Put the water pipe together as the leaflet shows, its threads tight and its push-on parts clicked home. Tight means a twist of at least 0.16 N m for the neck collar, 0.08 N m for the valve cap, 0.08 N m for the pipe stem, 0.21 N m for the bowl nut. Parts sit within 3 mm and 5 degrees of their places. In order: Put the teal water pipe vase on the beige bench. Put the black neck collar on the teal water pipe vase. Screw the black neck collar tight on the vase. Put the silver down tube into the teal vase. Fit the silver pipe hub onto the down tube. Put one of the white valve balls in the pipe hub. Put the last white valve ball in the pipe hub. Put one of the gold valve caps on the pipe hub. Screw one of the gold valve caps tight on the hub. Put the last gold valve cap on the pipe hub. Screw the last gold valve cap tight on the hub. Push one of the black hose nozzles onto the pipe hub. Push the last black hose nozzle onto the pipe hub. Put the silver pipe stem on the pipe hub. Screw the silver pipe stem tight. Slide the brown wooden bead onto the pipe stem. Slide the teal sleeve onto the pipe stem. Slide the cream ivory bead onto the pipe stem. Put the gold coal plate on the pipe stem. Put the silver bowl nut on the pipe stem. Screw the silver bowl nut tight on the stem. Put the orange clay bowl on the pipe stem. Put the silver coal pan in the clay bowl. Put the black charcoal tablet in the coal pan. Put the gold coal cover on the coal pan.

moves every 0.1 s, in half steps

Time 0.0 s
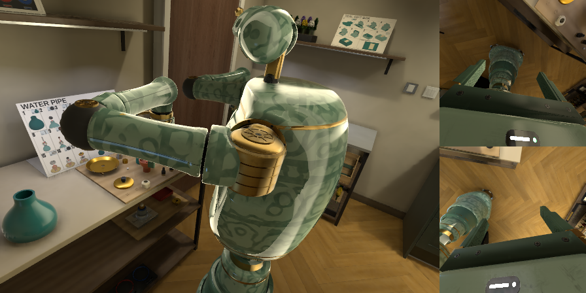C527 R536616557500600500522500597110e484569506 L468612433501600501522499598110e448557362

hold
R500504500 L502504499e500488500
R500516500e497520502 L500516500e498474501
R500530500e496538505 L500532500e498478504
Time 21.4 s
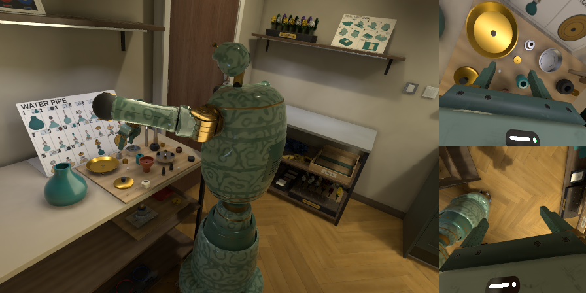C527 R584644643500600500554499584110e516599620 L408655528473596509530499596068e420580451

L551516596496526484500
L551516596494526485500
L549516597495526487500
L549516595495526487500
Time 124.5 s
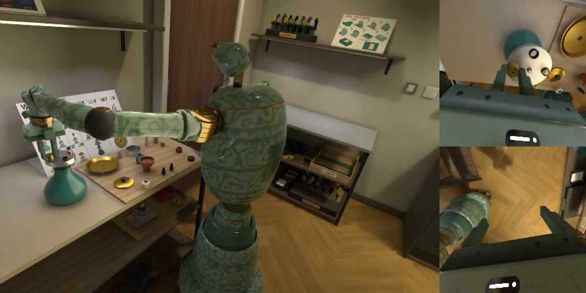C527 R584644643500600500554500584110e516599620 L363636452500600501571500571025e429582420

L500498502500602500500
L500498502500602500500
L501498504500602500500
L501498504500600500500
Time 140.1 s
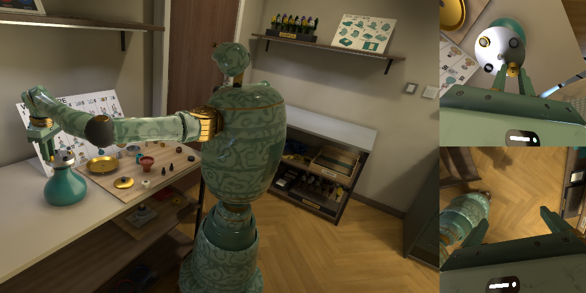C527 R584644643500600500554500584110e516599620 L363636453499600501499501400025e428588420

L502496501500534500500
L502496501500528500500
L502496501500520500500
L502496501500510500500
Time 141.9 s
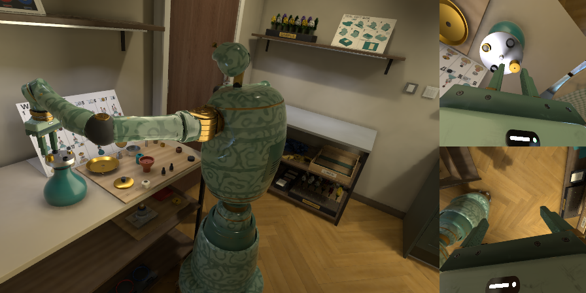C527 R584644643500600500554500584110e516599620 L364630454499600501482501402034e428586421

L530484552500476500500
L541496570500468500505e496486507
L547500581500466500500
L548502585502464500500
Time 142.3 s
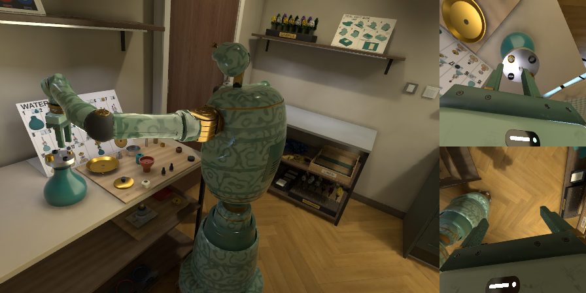C527 R584644643500600500554500584110e516599620 L372628469499600500504500400039e428584422

L549508587501464498500
L549512587501464498500
L549516587500464500500
L548520583500466500500
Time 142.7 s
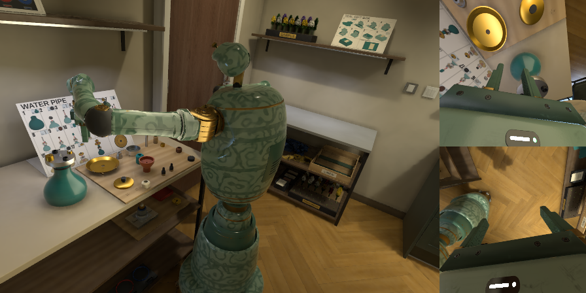C527 R584644643500600500554500584110e516599620 L383631488499600500532500405039e425583428

L548526583502466500500
L548530583502464500500e485494547
L547530581502464500500
L547528581502464500500
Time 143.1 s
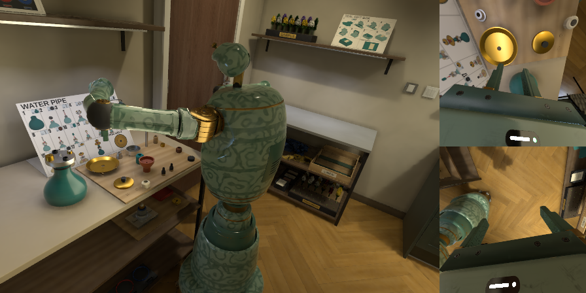C527 R584644643500600500554500584110e516599620 L393637506500600500556500417039e421582439

L547528581502464500500
L547528579500464500500
L547528581500466500500
L545528581502466500500
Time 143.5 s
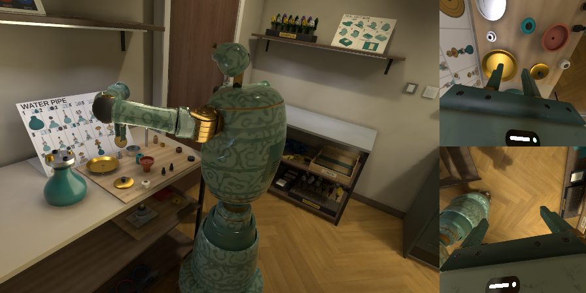C527 R584644643500600500554499584110e516599620 L404644524500600500577500436039e419582454

L545528581502464500500
L545528581502464500500
L547530581502464500500
L547530581500466500500
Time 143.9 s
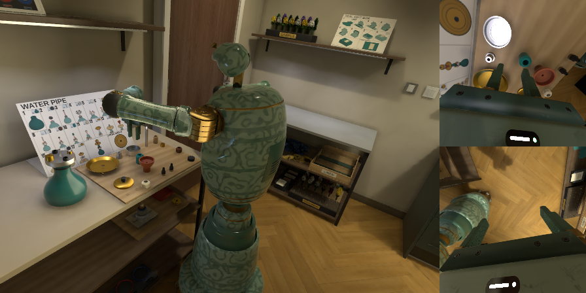C527 R584644643500600500554499584110e516599620 L414651543501600500591499459039e420584471

L547528581500466500500e521504583
L545528581502464501500e527502580
L545526581502464501500e531512583
L545528581502464501500e537518581
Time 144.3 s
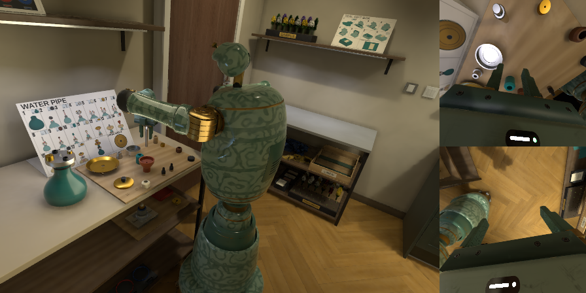C527 R584644643500600501554499584110e516599620 L425657561501600500599499485039e426586490

L545530581502464501500e544522582
L545528581502466500500e552524582
L545528579502466500500e560528580
L542530574502466501500e566528574
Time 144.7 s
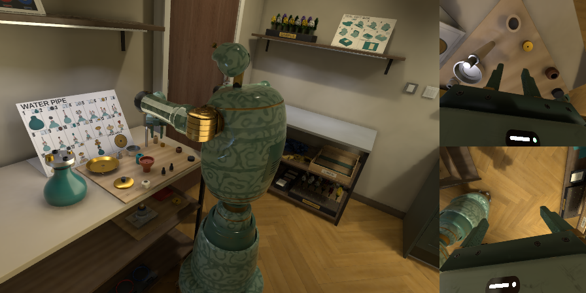C527 R584644643500600500554499584110e516599620 L435664579502600500599498512039e438591508

L533536556500470502500
L520542536500476502500
L508538516502486501500
L501528506
